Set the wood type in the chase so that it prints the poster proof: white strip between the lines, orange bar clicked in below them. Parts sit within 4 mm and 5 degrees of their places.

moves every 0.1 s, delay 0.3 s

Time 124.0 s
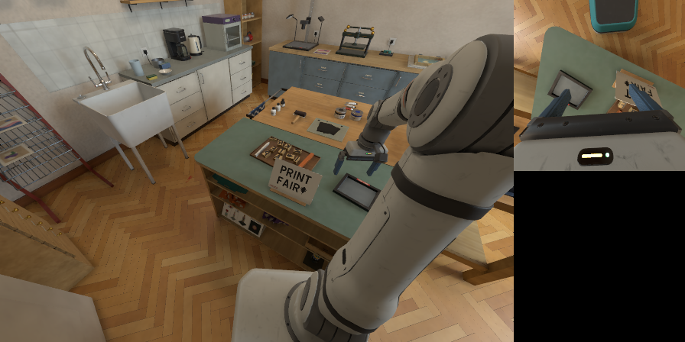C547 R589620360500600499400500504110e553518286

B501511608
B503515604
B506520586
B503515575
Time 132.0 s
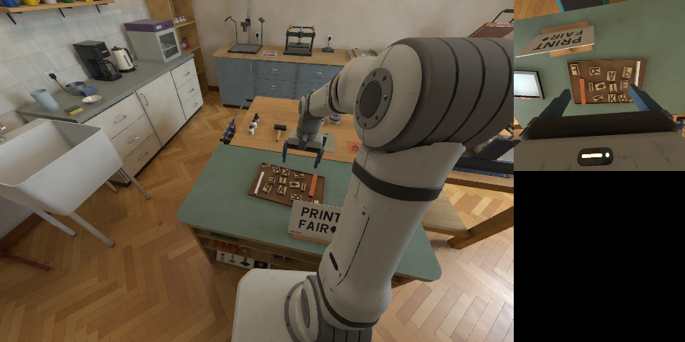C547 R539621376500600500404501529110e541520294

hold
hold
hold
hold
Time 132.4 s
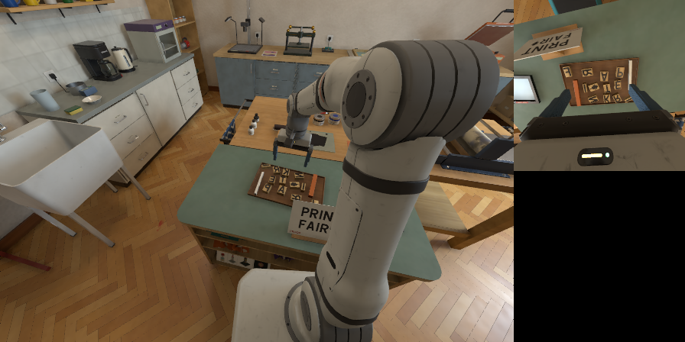C546 R535621378500600500405500531110e540520296

hold
R497504502500495500460
R494510505500488499460
R490521509500479499460
R487531511500472500460
R485540513500466500460
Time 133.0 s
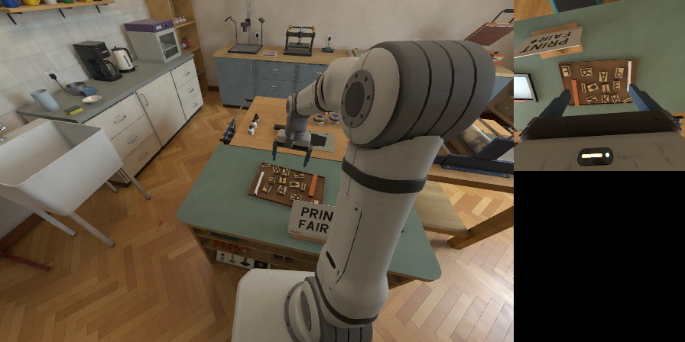C546 R534623379500600500403500524103e539521297

R484545515500463500500
R483549516501461500500
R483552516501461500500
R482553515500461500500
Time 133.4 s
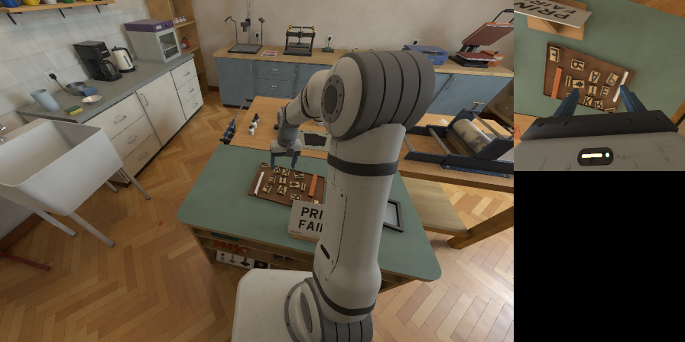C546 R527641385501600500405500470063e536526309

R483553514500463500500
R486548513501467500500
R489541510501473500500
R492529507500481500500
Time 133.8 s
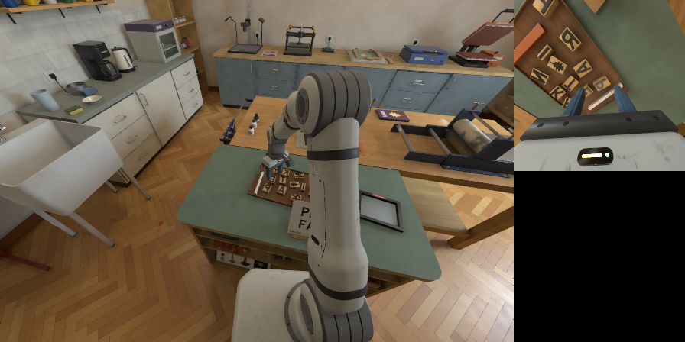C547 R520664391501600500434500425054e531537325

R494520504500488501500
R497510503501494501500
R499505501501498500500
hold
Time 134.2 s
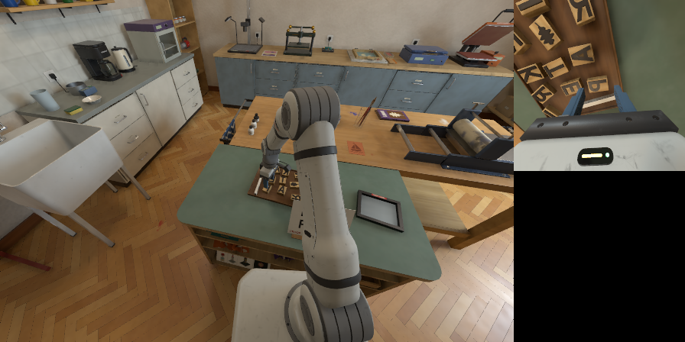C547 R517674394500600500454500411054e528546334

R500500500500500500500
hold
hold
hold
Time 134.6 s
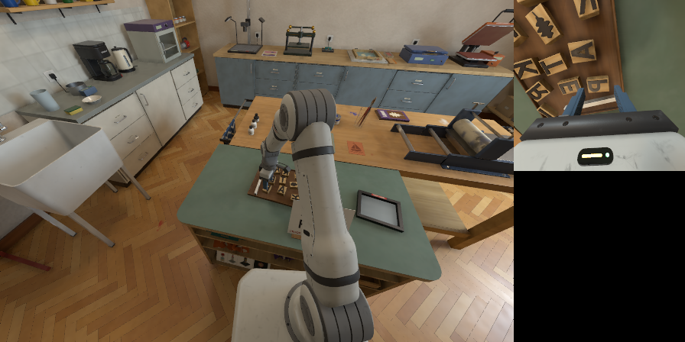C546 R517676394500600500456500410054e528547335

R500505501
R500510502
R500514502
R500514501500499500500
R500514500
R500514500
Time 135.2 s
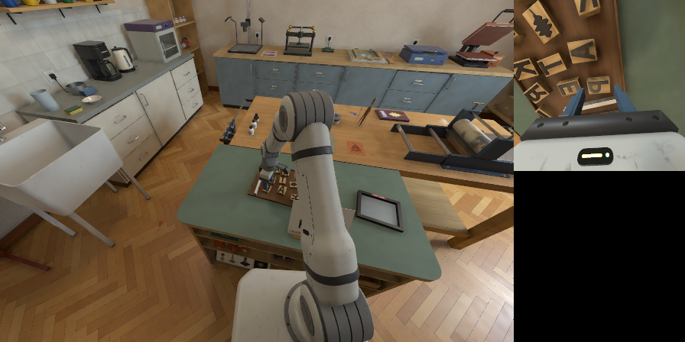C547 R517679395500600500456500410054e528549337

R500511500
R500506500
R500502500
hold
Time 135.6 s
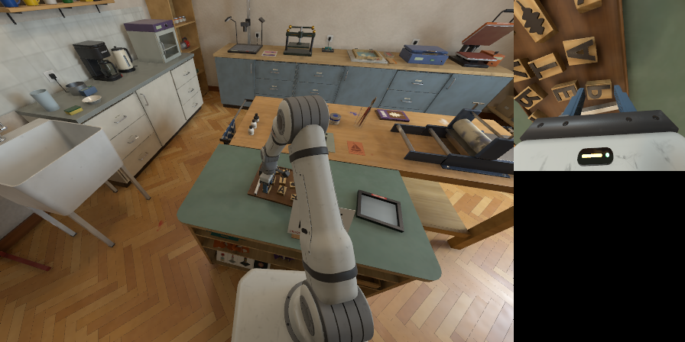C547 R517685395500600500457500410054e527553340

hold
hold
R500500500500500500487
hold
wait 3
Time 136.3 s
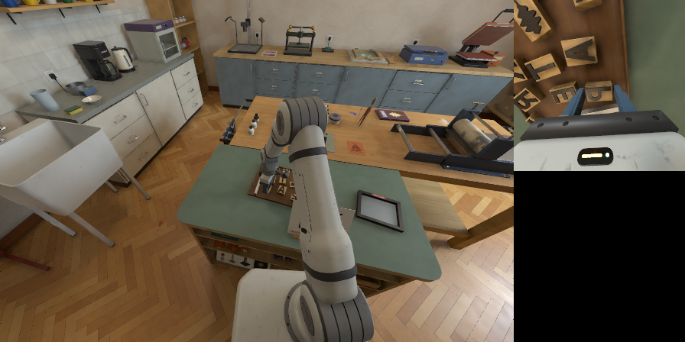C546 R517686395500600500457500410050e527553340

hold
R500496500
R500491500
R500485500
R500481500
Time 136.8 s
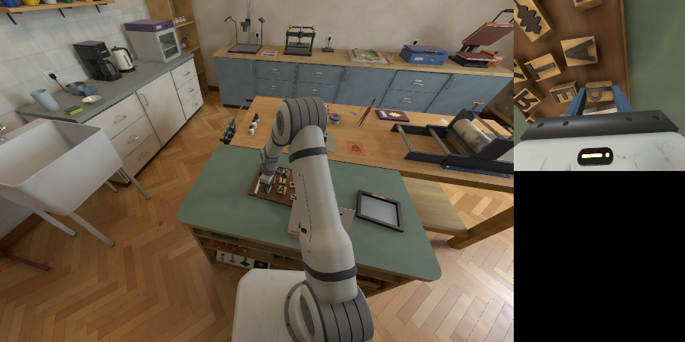C547 R517685395500600500457500410049e527553340

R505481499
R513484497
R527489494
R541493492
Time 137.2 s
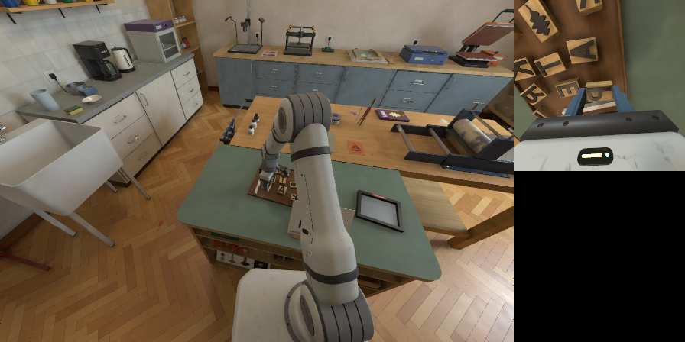C546 R517678395500600501457501410050e528549336

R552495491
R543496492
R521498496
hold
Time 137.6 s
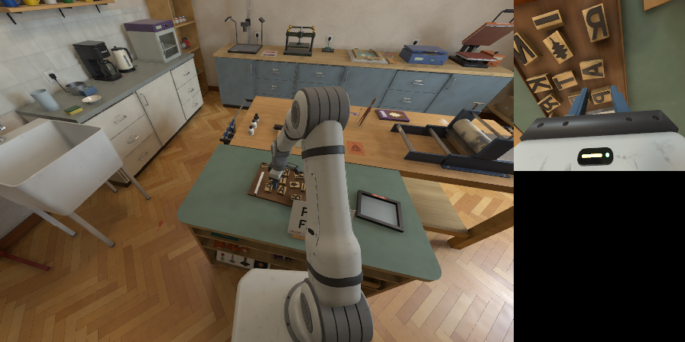C546 R535675392500600500457500410041e537544333

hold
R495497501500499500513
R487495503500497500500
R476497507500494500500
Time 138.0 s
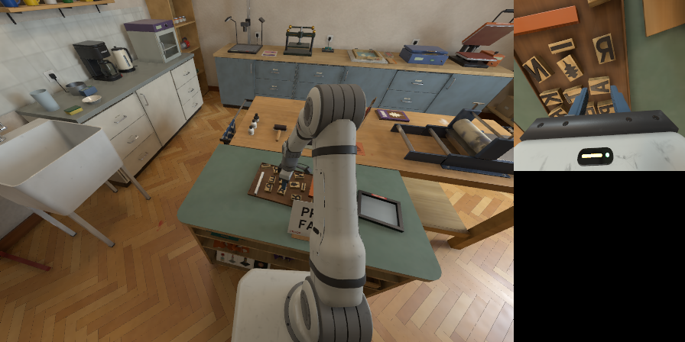C547 R538674391500600500457500410041e540544333

R468502509500491500500
R467507509500491500500
R470510508500492500500
R478511506500494500500
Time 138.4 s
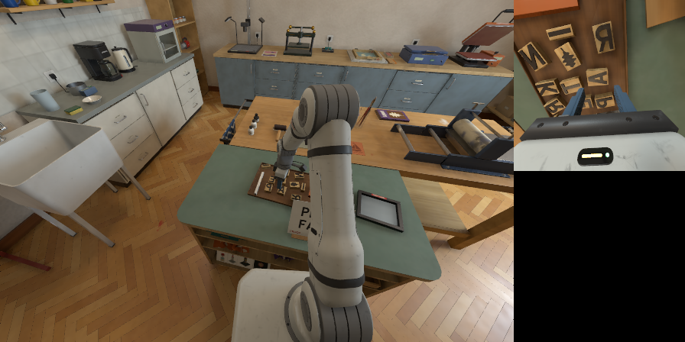C547 R527674394500600500466500406054e535545333

R486510504
R493506502500498500500
R497503501
hold
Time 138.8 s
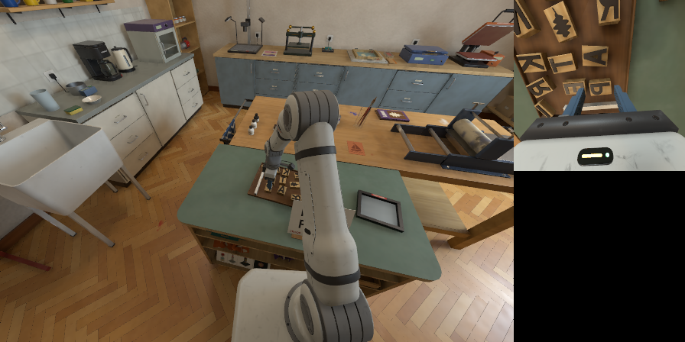C547 R520678396500600500473500404054e529549337

hold
hold
hold
hold
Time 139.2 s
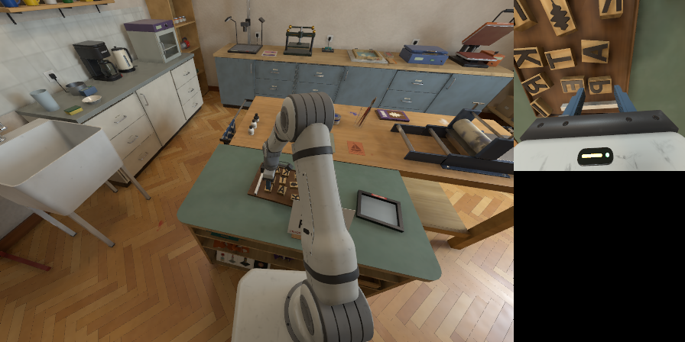C546 R519679397500600500474500404054e529550337

R495499499
R491498499500499500500
R491499500
hold
R499501500
hold
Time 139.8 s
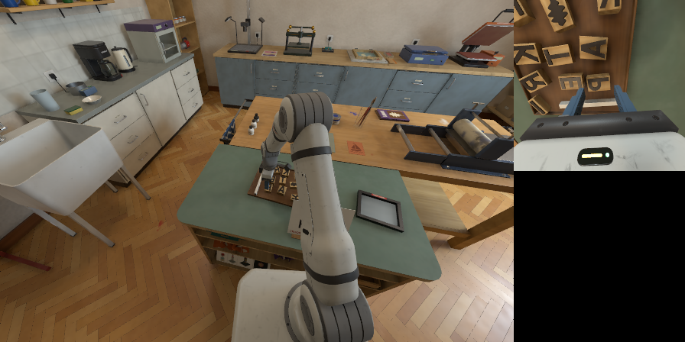C546 R516678397500600500475500403054e528550337

hold
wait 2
R501503488497500501500
R502507479494500502500
R502510483495500502500
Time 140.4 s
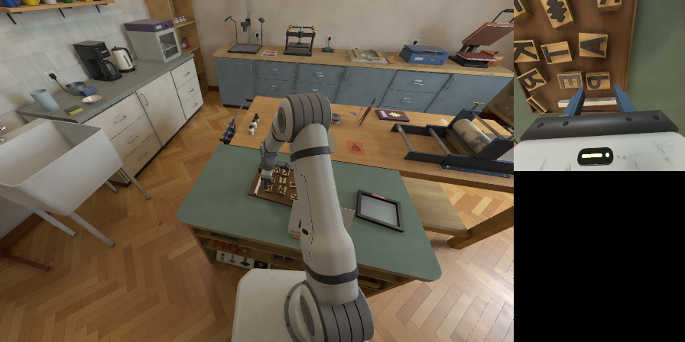C546 R516679397500600500475500403054e527550337

R501510494
R501509499
R500505500
R500502498
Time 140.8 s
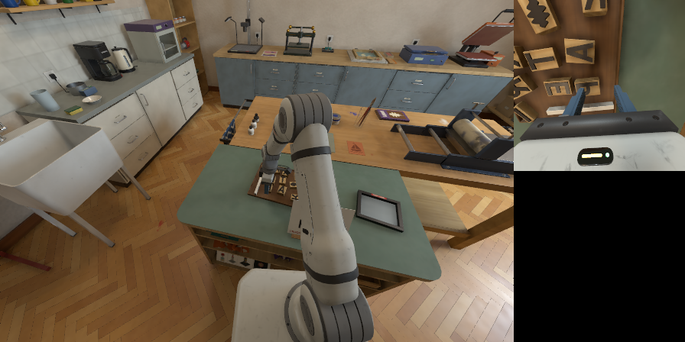C546 R516682391498600494475494403054e528551338

R499500496
R499500495
R499500496
R499499497
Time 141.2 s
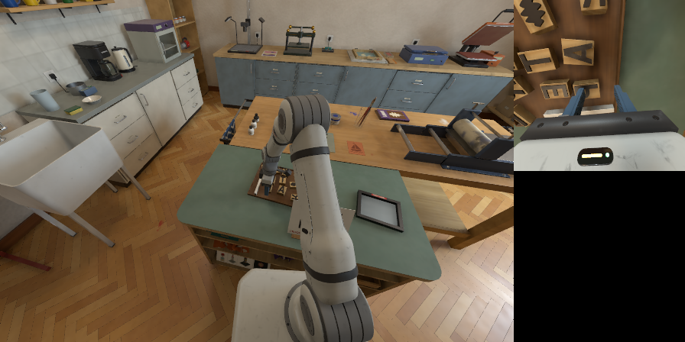C546 R516684390498600494475494403054e528551338

R499497498
R500494500
R500491502
R499493513503500499500
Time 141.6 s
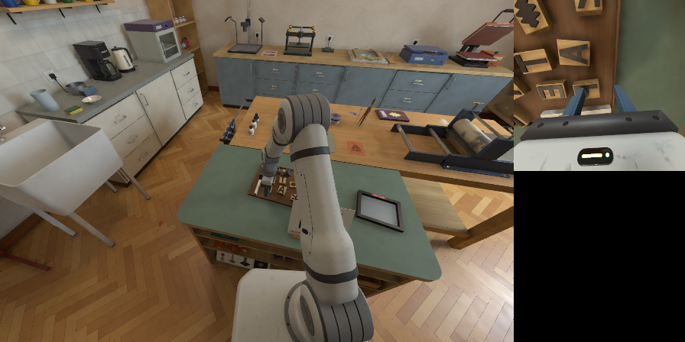C546 R516683389498600494475494403054e527550338

R498496523506500498500
R498498519
hold
R500499500501500500500
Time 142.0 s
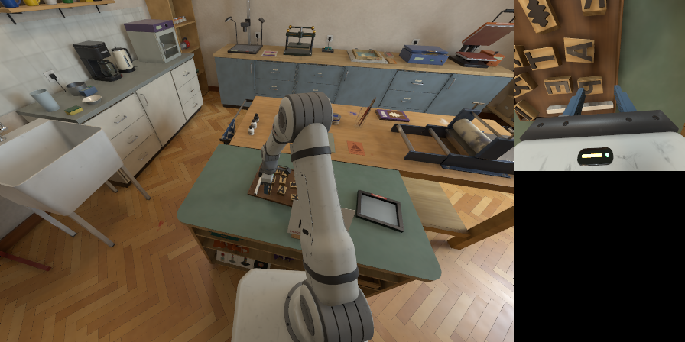C546 R516680394499600498475498403054e527550338

R500499499
hold
hold
R500500500
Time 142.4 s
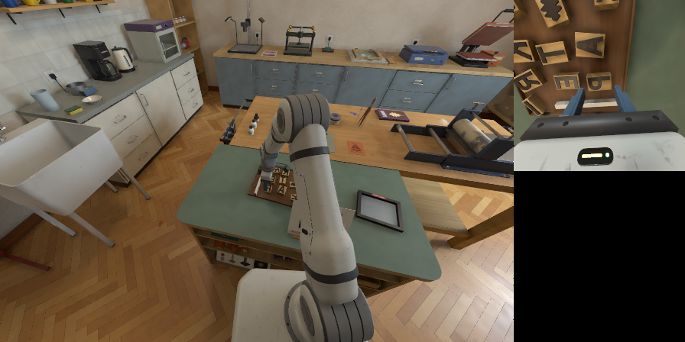C546 R515680396500600500475500403054e527550338

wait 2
R500505500
R500510499
R500512499
R500510500
R500508500
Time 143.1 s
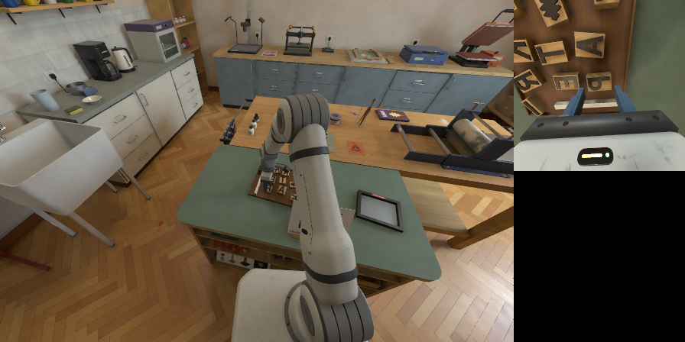C547 R515683396500600500475500403054e527551338

R500505500
hold
hold
hold
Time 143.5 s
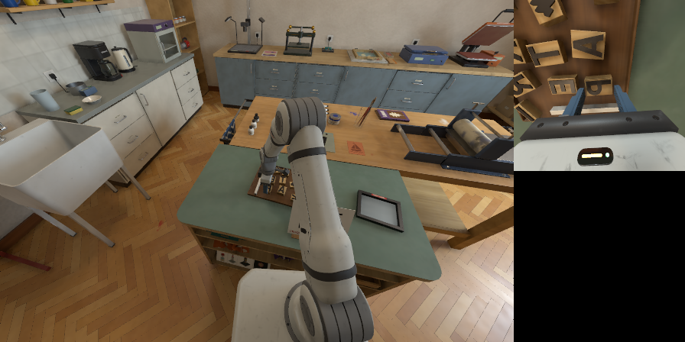C547 R515686396500600500475500403054e526554340

R500500500500500500487
hold
hold
hold
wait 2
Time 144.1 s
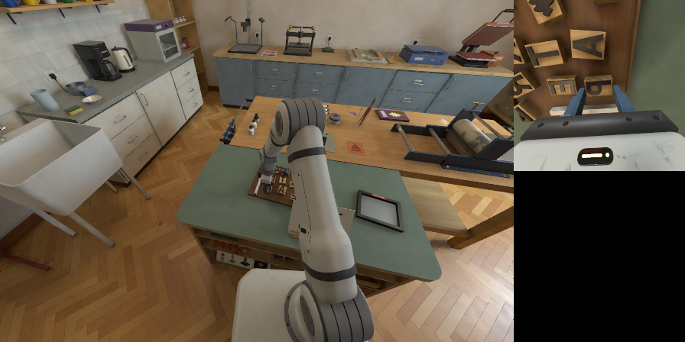C546 R515686396500600500475500403049e526554340

R500497500
R500492500
R500485500
R500480499
R505480498
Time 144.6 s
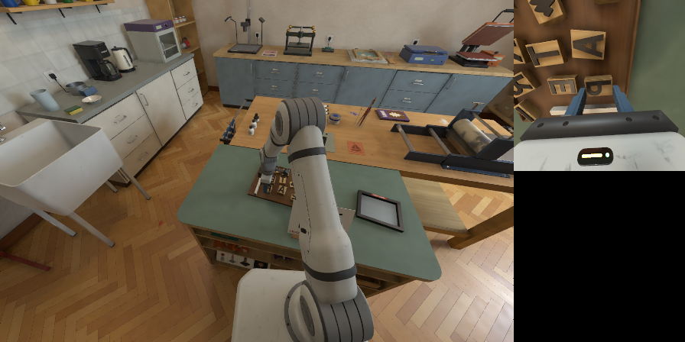C547 R515684396500600500475500403049e527553340

R513484498
R527489496499501500500
R540493493
R552495490500502500500
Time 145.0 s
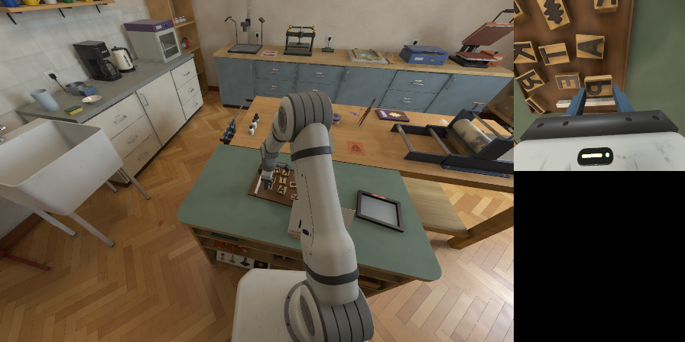C546 R518677395500600500475500403049e529548336

R559495489
R563495489500502499500
R564496489500502499500
R564497488500502499500
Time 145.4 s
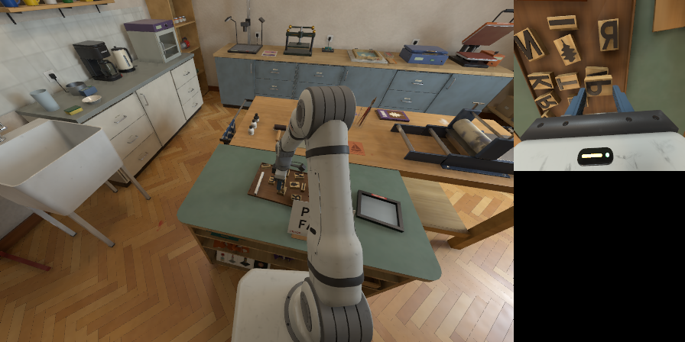C546 R538675392499600500472500404049e540544333

R564498488500502500500
R565499489500502500500
R565499489500502499500
R564499488
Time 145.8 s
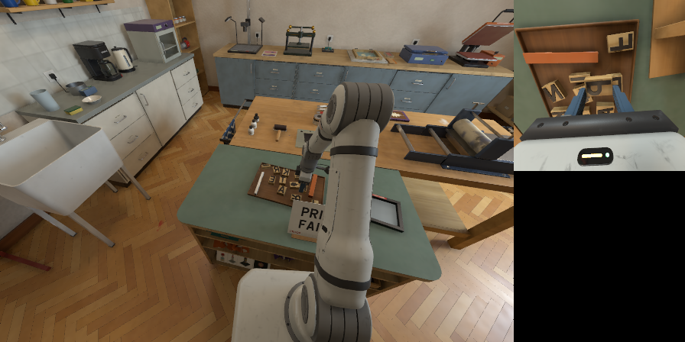C546 R565673387499600500470500405049e554542330

R564499488500502499500
R564500488
R564501489499502499500
R564501489499502499500
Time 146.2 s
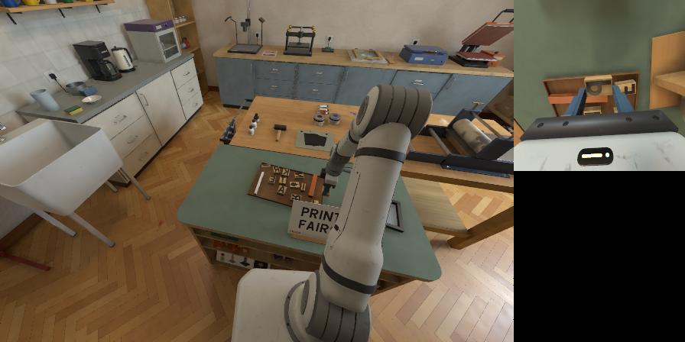C546 R592673382500600500467500406049e569543327

R564501489500502500500
R564502489500502500500
R564503488500502499500
R564503489500502499500
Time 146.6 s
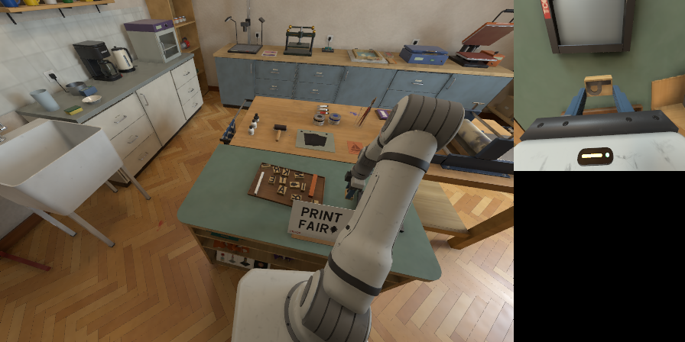C546 R622673377499600500464499407049e583548324

R564503489500502499500
R560504489500502499500
R552504490
R540504493500501500500
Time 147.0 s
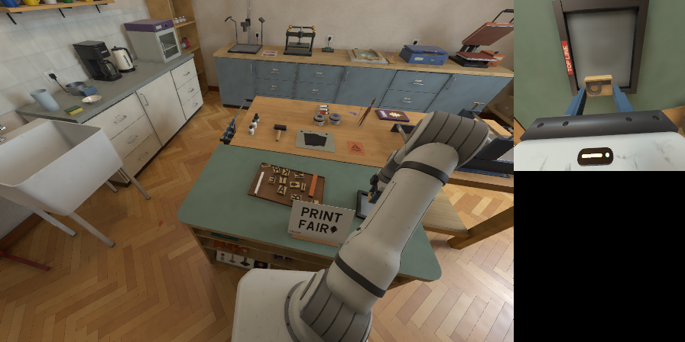C546 R649675372500600499462499408049e597556321

R528503495500501500500
R518503497
R509501498
R503501499
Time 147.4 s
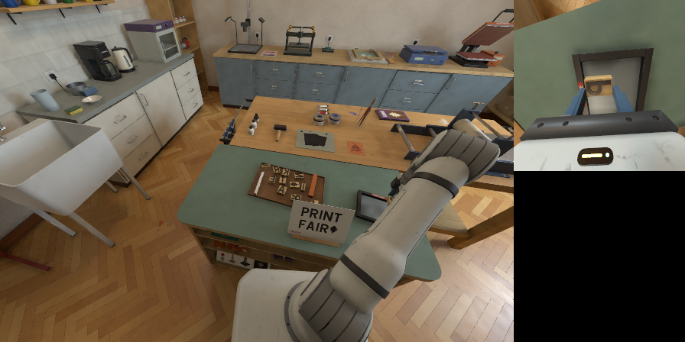C546 R663676369499600499460499408049e607564319

R501500500
hold
hold
hold
hold
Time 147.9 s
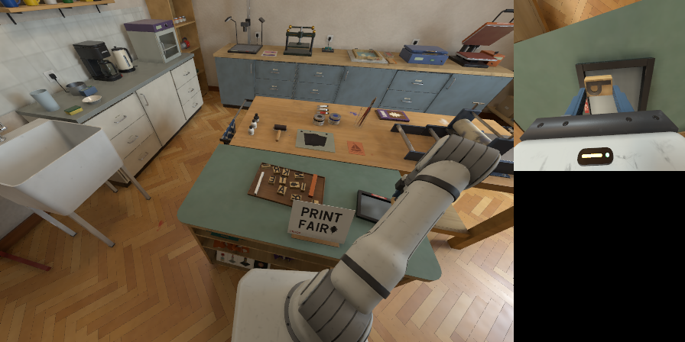C546 R666677369500600500460499408049e608566319

R501504501
R502508502501501500500
R502510502
R501509501
R500511500
R501512500
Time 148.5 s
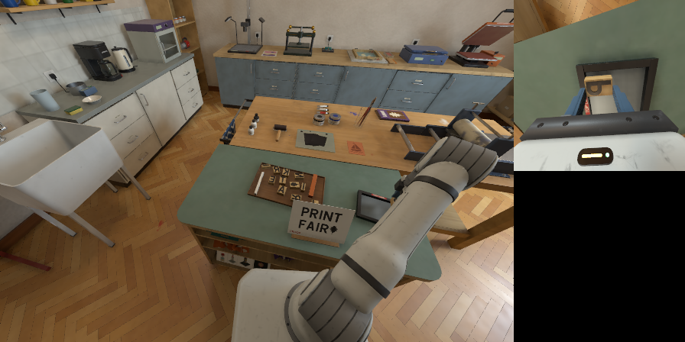C547 R666680370500600500459500409049e609568320

R502511500
R502509500
R502506500
hold
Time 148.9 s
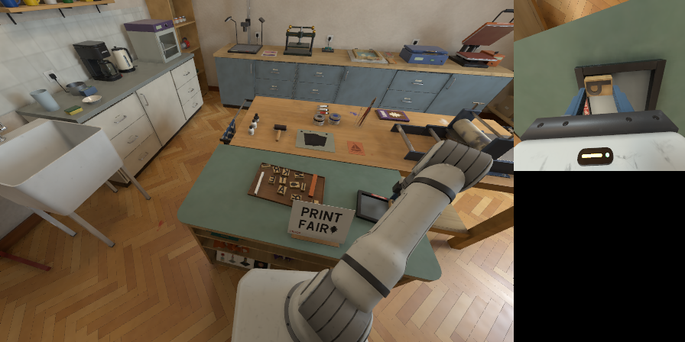C546 R667685370500600500460500409049e610571321

R501500500
hold
hold
R500500500500500500514
R500499500500500500505
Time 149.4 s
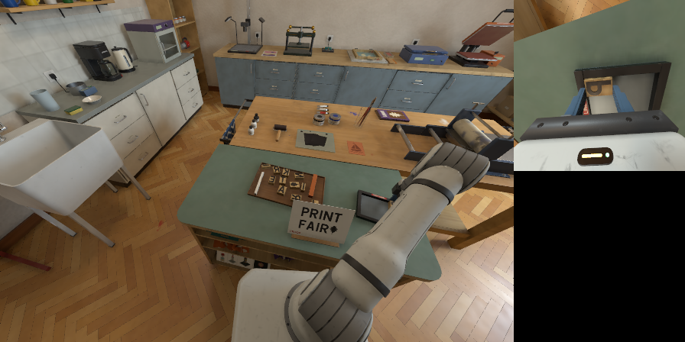C546 R668686370500600500460500409049e611572321

hold
hold
R500497500
R500490500
R496486502
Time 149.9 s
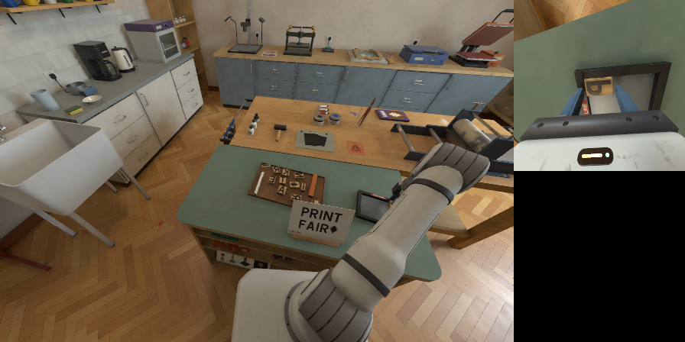C546 R668686370500600500460500409058e611572321

R488486505500499500500
R475489510499497500500
R463491516500496500500
R453494521500495500500
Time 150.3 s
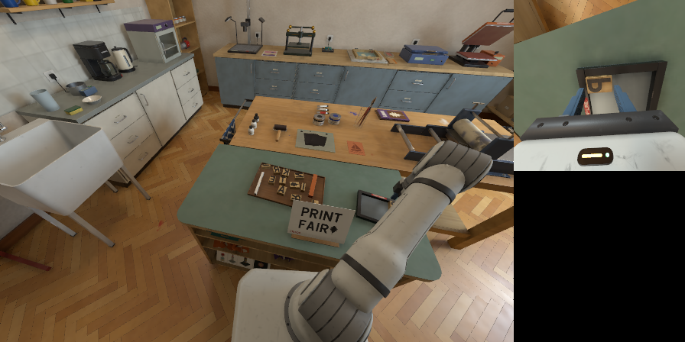C546 R666682371500600501460500409054e609569321

R447495524500495500500
R443495525500494500500
R441496525500494501500
R442496525500494501500
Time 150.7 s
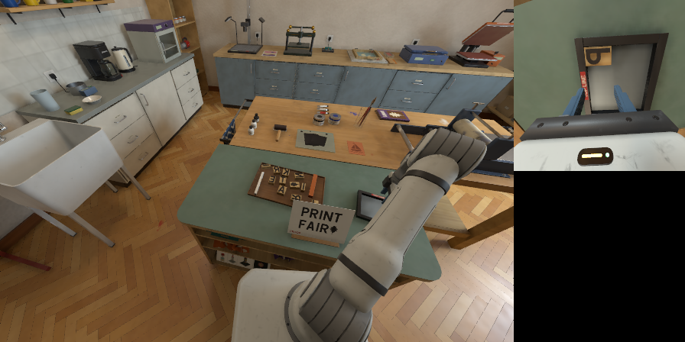C546 R650679378500600500465500406054e599561325

R442497525500494500500
R442497525500494500500
R441498525500494501500
R442498526500494501500
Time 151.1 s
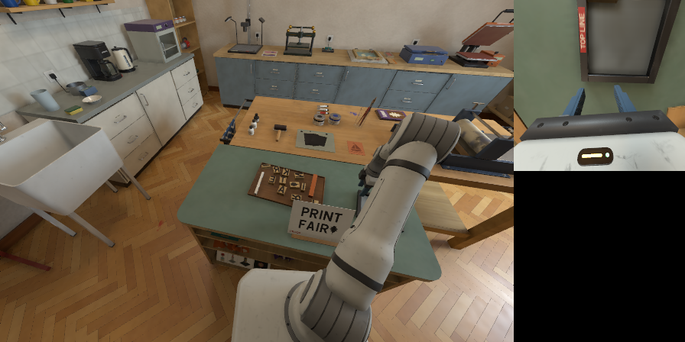C546 R623677389500600500475500403054e586556331

R442499525500494500500
R442499525500494500500
R442499525500494501500
R442500525500494501500
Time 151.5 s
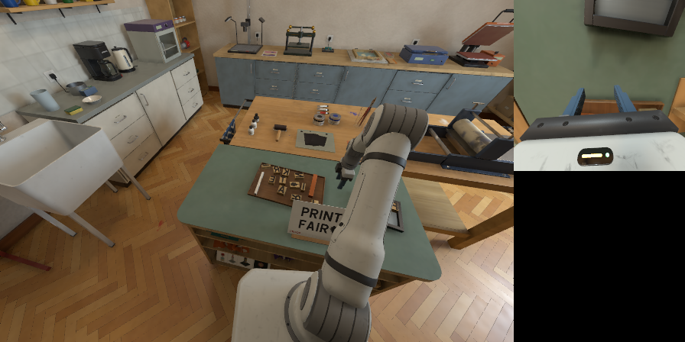C546 R601676399500600500482500402054e572555337

R442500525501494500500
R442500525501494500500
R442501525500494501500
R442503525500494501500
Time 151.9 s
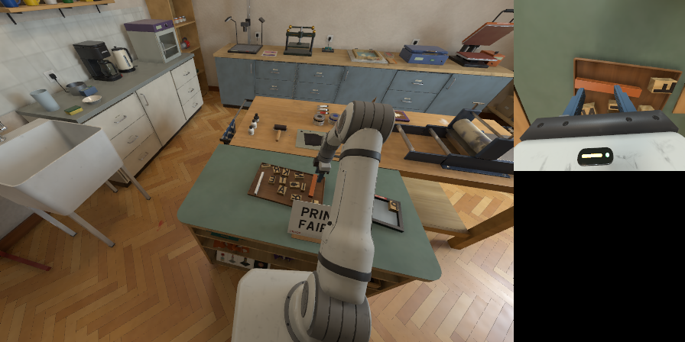C547 R574676411500600500492500400054e559557342

R442503526500494500500
R445503523500495500500
R452503520500496500500
R464503516501496501500
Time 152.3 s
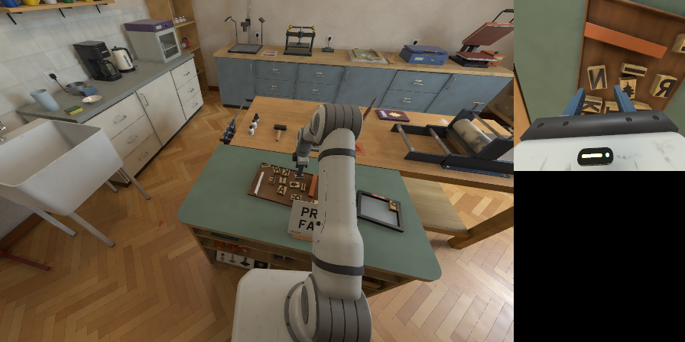C547 R552677420500600500499500400054e546562348

R474503512501497501500
R484502507
R492501503
R497500501
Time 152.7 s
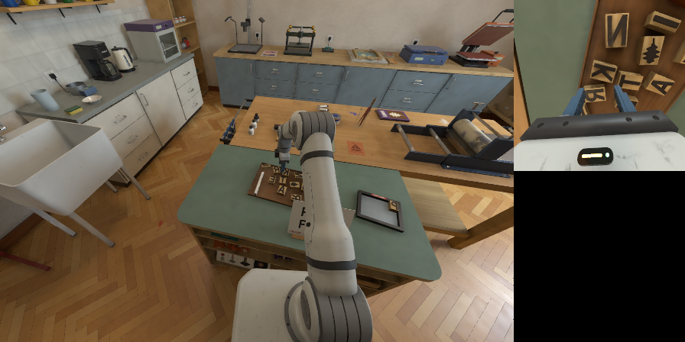C546 R533678428500600500506500400054e537568351

R499500500500499500500
hold
hold
hold
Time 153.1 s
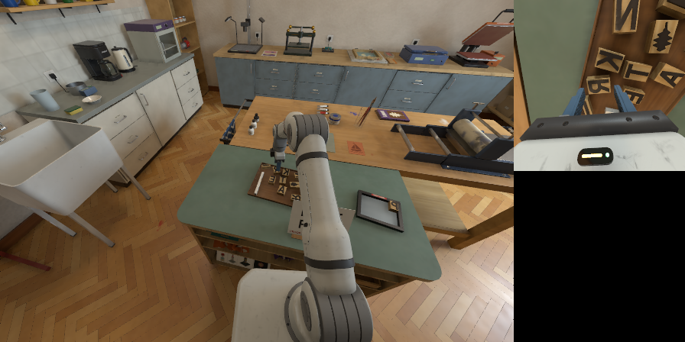C546 R531679429500600500507500400054e536570352

hold
R500505501
R500511501
R500515500
R500514500
R500509500
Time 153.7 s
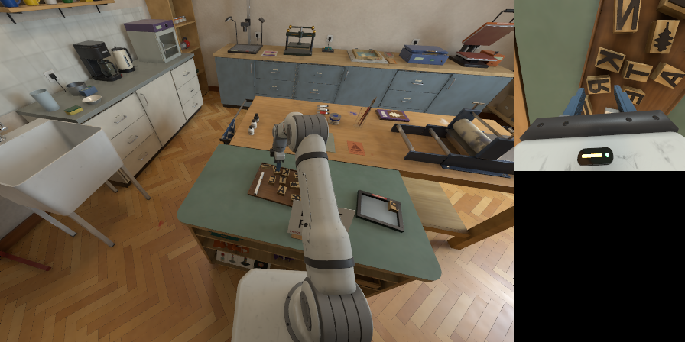C546 R531681430500600500507500400054e536571352

R500505500
hold
hold
hold
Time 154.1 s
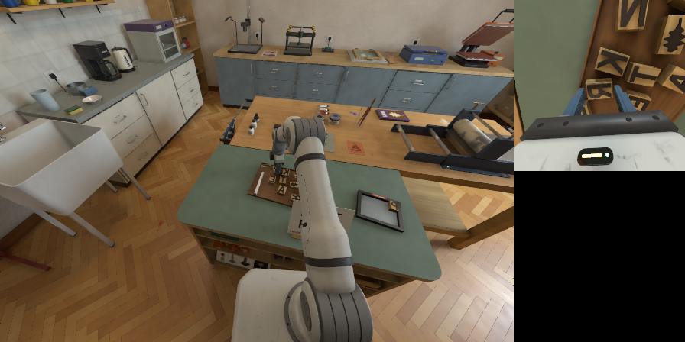C547 R531685430500600500507500400054e536574354

R500500500500500500487
hold
hold
hold
R500497499
